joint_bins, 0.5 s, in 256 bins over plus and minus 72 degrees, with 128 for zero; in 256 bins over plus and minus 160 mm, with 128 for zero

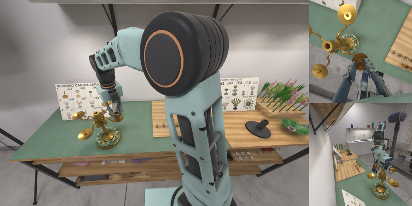R joints -33 19 9 91 -2 67 4, 411 323 264, 1 4 -100, 62 -79 -3, 30. Torso joints 391. Base. Camera 3 130 677, 77 -3 -64, -4 -100 0

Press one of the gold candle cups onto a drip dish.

125 128 124 128 130 128 127 34 127 128 128 128
